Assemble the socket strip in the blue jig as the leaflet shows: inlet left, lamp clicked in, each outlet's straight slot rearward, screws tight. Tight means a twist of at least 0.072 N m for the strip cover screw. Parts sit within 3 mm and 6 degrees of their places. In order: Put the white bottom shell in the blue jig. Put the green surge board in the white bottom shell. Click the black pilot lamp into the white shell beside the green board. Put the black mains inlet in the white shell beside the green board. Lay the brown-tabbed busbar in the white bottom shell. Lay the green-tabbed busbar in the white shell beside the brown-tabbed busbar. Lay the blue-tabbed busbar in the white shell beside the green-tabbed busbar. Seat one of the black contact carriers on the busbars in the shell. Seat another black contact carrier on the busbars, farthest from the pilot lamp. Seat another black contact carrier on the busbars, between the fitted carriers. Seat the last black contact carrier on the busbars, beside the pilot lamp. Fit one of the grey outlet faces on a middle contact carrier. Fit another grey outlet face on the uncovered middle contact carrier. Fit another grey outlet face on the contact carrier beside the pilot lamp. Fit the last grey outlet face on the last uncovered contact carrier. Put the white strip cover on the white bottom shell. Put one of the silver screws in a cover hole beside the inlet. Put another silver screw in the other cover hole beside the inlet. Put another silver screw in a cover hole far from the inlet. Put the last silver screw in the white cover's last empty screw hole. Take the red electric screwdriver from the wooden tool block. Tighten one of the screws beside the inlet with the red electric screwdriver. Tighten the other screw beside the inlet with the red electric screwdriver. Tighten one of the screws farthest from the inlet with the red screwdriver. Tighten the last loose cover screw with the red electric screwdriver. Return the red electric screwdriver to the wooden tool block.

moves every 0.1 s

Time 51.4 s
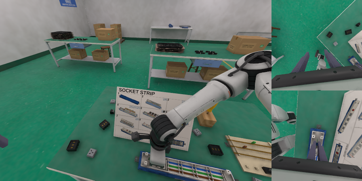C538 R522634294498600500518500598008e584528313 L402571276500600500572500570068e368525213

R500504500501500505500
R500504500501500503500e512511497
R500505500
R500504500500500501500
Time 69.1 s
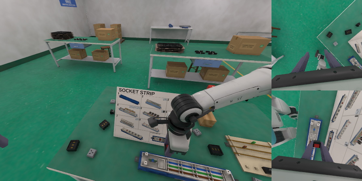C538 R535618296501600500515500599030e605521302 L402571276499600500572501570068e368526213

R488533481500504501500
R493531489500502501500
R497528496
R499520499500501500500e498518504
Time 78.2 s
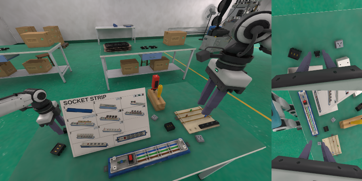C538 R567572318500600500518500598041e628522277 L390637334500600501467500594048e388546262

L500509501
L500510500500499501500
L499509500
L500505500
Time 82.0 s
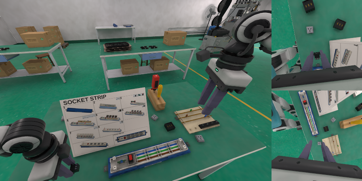C538 R567572318500600500518500598041e628522277 L439622281499600500472500596029e375536243

L553500505e529502548
L552500509500501499500e535504547
L550501512e538504543
L547503514500501499500
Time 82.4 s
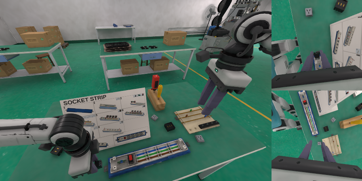C538 R567572318500600500518500598041e628521277 L462623286499600499473500596029e390537264

L536508512
L524513509501501499500
L512513505
L503511502
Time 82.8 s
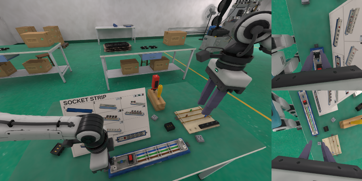C538 R567572318500600500518500598041e628521277 L471628289500600500474500596029e400541272

hold
L499502500
hold
hold
L500504500
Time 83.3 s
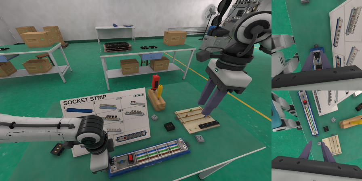C538 R567572318500600500518500598041e628522277 L471629289500600500474500596029e400542272

L500508500
L500510500
L501510500
L501506500
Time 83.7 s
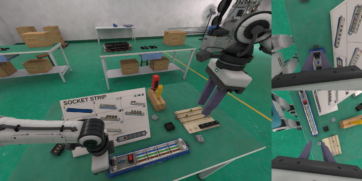C538 R567572318500600500518500598041e628522277 L471632289500600500474500596029e400545273

hold
hold
L499502500
L500503500
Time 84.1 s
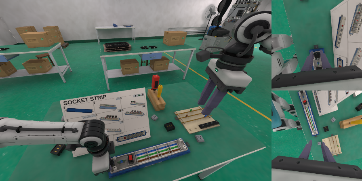C538 R567572318500600500518500598041e628522277 L471634289500600500474500596029e400545273

L500504500
L500505500
L500505500
L500504500
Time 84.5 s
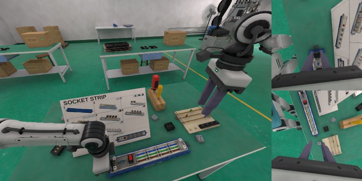C538 R567572318500600500518500598041e628522277 L471636289500600500474500596029e401546273

hold
hold
hold
L501502500
L500504500
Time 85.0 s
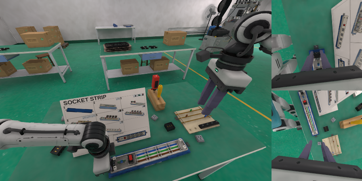C538 R567572318500600500518500598041e628522277 L471637289500600500474500596029e401547273

L500505500
L500504500
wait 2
L500501500
L500500500499500501500
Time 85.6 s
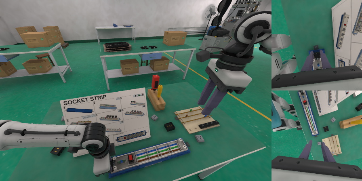C538 R567572318500600500518500598041e628522277 L471638289500600500474500596029e401547272

L501501500
L501502500
hold
L500503500
hold
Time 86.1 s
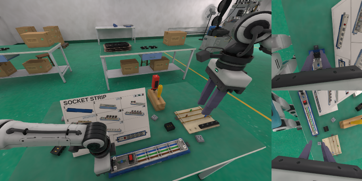C538 R567572318500600500518500598041e628522277 L471638289500600500474500596029e402547273

hold
L501503500
hold
hold
L500503500500501500500
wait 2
L500503499
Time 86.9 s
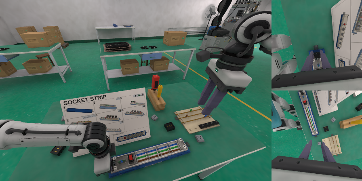C538 R567572318500600500518500598041e628522277 L471638289500600500474500597029e401547273

L501504499500499500500
hold
L501503500
hold
L500503500
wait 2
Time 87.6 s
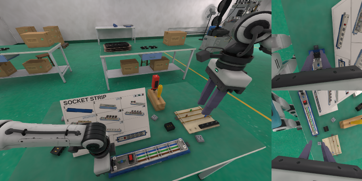C538 R567572318500600500518500598041e628522277 L471638289500600500474500596029e401548273

L500503500499500501511
hold
hold
L500503500500500500500
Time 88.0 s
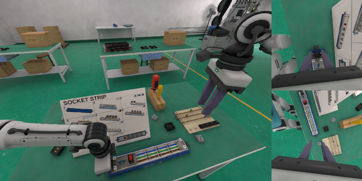C538 R567572318500600500518500598041e628522277 L471638289499600499474501596040e402548273

hold
hold
hold
R502506505500499500479 L500496500e500494501
R505513510500497500500 L500490500
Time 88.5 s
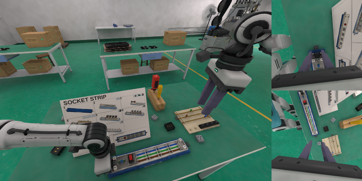C538 R567573319500600500518500598041e628522277 L471638289499600499474500596040e402547273

R509523517500495500500 L497481499
R513531524500493500500 L493474498
R514536528500492500500 L485469497
R515538529501491500500 L475467496
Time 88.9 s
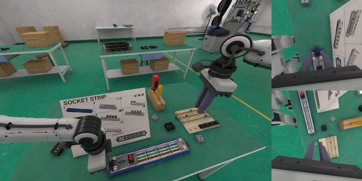C538 R572586329500600499508501600020e627525279 L467627288499600500474500596040e397541270

R515538529501491500500 L467467495
R515538530501491500500 L464468493
R515538531501491500500e492503513 L462469493
R515538530501491499500e490501515 L462469493500500500500
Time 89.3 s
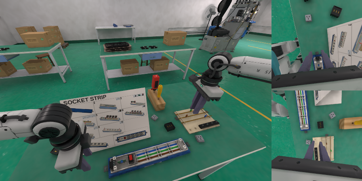C538 R579603342500600499494501600020e625527283 L452613285500600500474500596040e384533257

R515538530501492500500e489504516 L461469493
R515538530501492500500e487507518 L461468493
R515538530501491500500e485508519 L462468493
R514537529502491500500 L462469493
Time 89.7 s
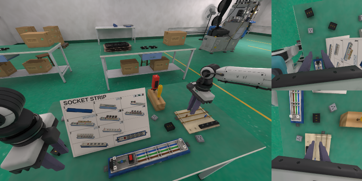C538 R585619355500600499481501598020e619530292 L435598282500600500474500596040e374528238

R511535523501494500500 L462469493
R507532516501496500500 L461468493
R503524509 L461468494e492497467
R501515504501499500500 L462469494e495497472
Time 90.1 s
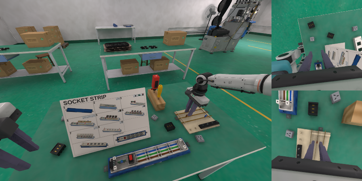C538 R589633362500600499475501597020e613535298 L418584279501600500474500597040e369527222

L463470494e496500476
R500502500 L466473494e498500482
R500500500 L474479495
L483486497
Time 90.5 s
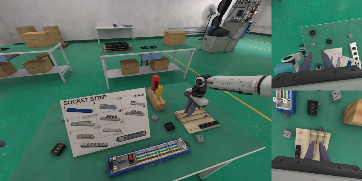C538 R589635362500600500474500597020e613536298 L404573276501600500474500596040e368527213

L492494499
L498499500500500500500
hold
hold
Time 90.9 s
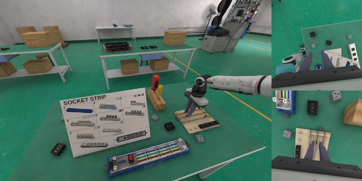C538 R589635362500600500474500597020e613536298 L402571275501600500474500597040e368527212

R500501499
R500503499
R500507499
R500510500501499500500
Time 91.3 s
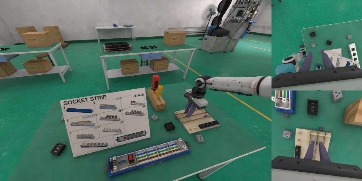C538 R589637362500600500474500597020e613537298 L402571276500600500474500597040e368527213

R499509500
R500507500500500500500
hold
hold
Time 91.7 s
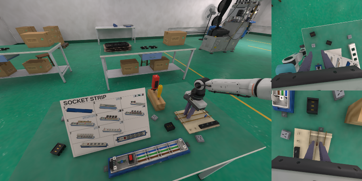C538 R589639362500600500474500597020e612538299 L402571276500600500474500597040e368527213

hold
R500500500500500500479
hold
hold
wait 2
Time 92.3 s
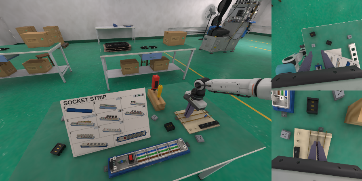C538 R589639362500600500474500597005e612538299 L402571276500600500474500597040e368527213

hold
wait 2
R500497500
R500493500
R500484500
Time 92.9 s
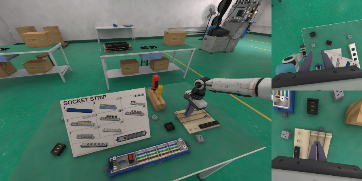C538 R589638362500600500474500597004e612537298 L402571276500600500474500597040e368527213

R499477499
R496470497
R492468493
R482475484
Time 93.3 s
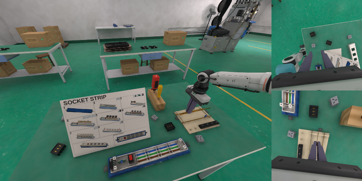C538 R587626360500600501474499597004e616533295 L402571276500600500474500597040e368527213

R472485476
R466494470e503492496
R462499467
R461500466
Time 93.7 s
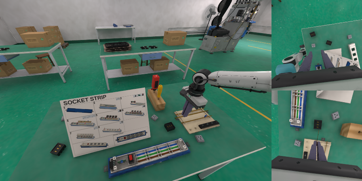C538 R575622350500600501474500597004e618530293 L402571276500600500474500597040e368527213

R461500465
R460500465
R460500466
R461500466e488494511
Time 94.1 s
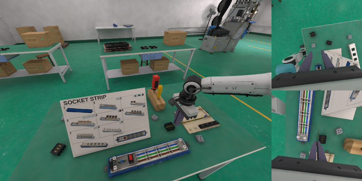C538 R556622332500600501474499597004e616529295 L402571276500600500474500597040e368527213

R461500466e484494514
R461500466e481495516
R460500466e475495519
R461500465
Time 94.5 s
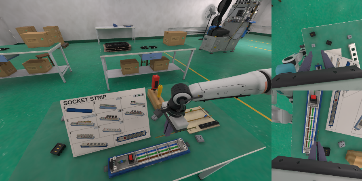C538 R539622317500600500474500597004e606526302 L402571276500600500474500597040e368527213

R461500465
R462501467
R464503469
R471508475500501501500e466502514
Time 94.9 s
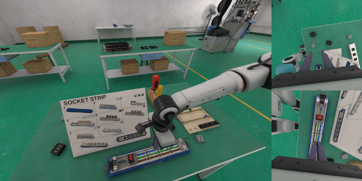C538 R522623302501600500474500597004e591526311 L402571276500600500474500597040e368527213

R480515482
R490520491
R497523498
R500520500
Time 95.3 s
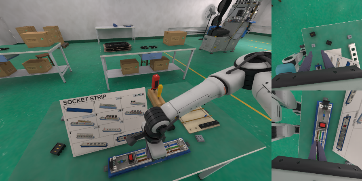C538 R517630297500600500475500597004e582530314 L402571276500600500474500597040e368527213

R500513500
R500506500
hold
hold
R500501501
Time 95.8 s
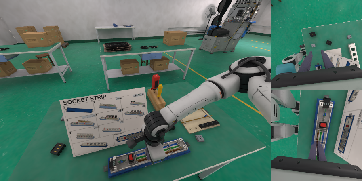C538 R517634297500600500475500597004e582532314 L402571276500600500474500597040e368527213

R500503501500499500500
R500504500
R500505500
R500504500500500501500
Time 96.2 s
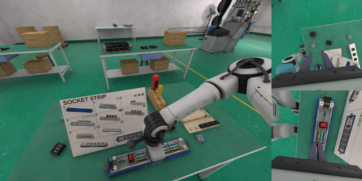C538 R517635298500600500474500597004e582533314 L402571276500600500474500597040e368527213

R500503500
hold
R501501500
hold
hold
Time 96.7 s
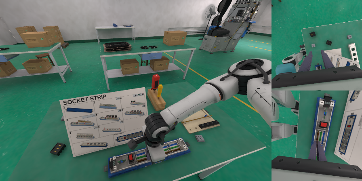C538 R517636298499600500474500597004e582534314 L402571276500600500474500597040e368527213

R500502500
R500504500
hold
hold
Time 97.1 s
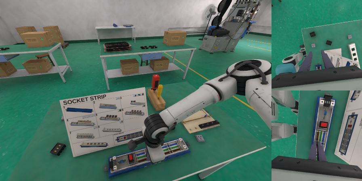C538 R517637298499600500474500597004e582535314 L402571276500600500474500597040e368527213

hold
R500501500500500500511
hold
hold
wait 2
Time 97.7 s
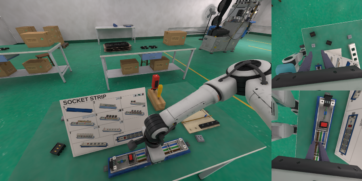C538 R517637298499600500474500597015e582535314 L402571276500600500474500597040e368527213

hold
hold
hold
R500495500
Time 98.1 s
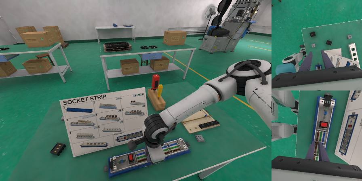C538 R517637298499600500474500597015e582535315 L402571276500600500474500597040e368527213

R500489501
R504482504
R509479508499500500505
R519483517e526485490
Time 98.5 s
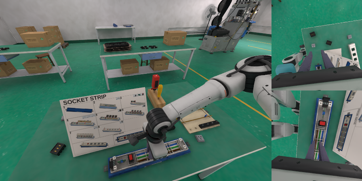C538 R519630300499600500474500597015e586531313 L402571276500600500474500597040e368527213

R530490526500500500500e534489485
R537496532e539495481
R540499535e535499480
R540500537
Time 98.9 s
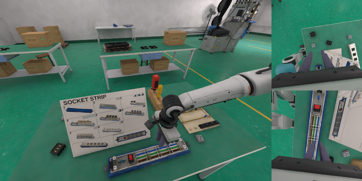C538 R534628313499600500474500597020e602528305 L402571275500600500474500597040e368527213

R540500536
R541500536e526510481
R541500537
R542501536500500499500
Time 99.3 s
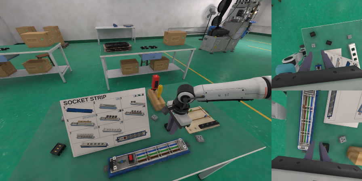C538 R551628329498600499474500597020e613531297 L402571276500600500474500597040e368527213

R541500536
R540500536
R540500536
R541500536
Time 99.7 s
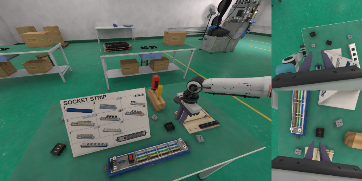C538 R569628345499600499474500597020e617533294 L402571276500600500474500597040e368527213

R541500536
R541500537
R540500537e489502511
R540500536
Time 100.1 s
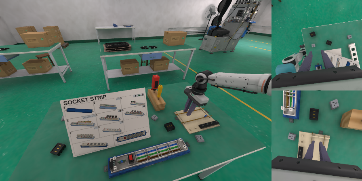C538 R587628361499600499474501597020e614535297 L402571276500600500474500597040e368527213

R538502534501500499500
R531508527
R522512520
R512514511
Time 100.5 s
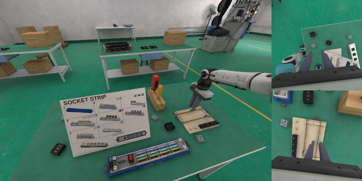C538 R600631373499600499474501597020e607540303 L402571276500600500474500597040e368527213

R504512505
R501507502
hold
hold
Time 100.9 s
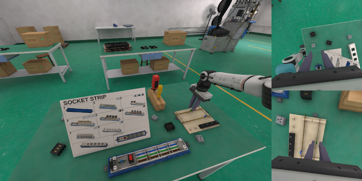C538 R601635374499600500474500597020e605542304 L402571276500600500474500597040e368527213

hold
R501501500
R501503499500501499500
R500507499
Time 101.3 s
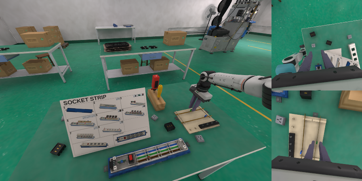C538 R602635374500600500475500597020e605542304 L402571276500600500474500597040e368527213

R500510500
R500509500
R500507500
hold
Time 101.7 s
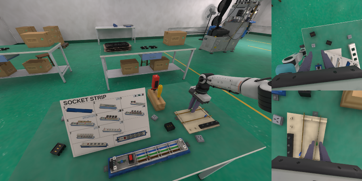C538 R602639374500600500475500597020e604544304 L402571276500600500474500597040e368527213

hold
R500500500500500500479
hold
hold
hold
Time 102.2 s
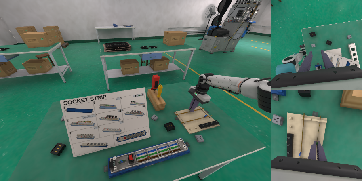C538 R602639374500600500475500597005e604544304 L402571276500600500474500597040e368527213

hold
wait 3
R500497500
R500493500
R500484500
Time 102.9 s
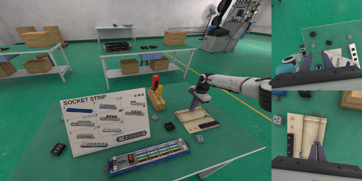C538 R602638374500600500475500597004e604543304 L402571276500600500474500597040e368527213

R499476499
R496470496
R491468491
R482475483
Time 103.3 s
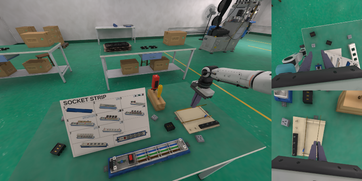C538 R600625372500600500475500597004e609537301 L402571276500600500474500597040e368527213

R473485474e518484483
R467494468e516487484
R463499464
R462500463
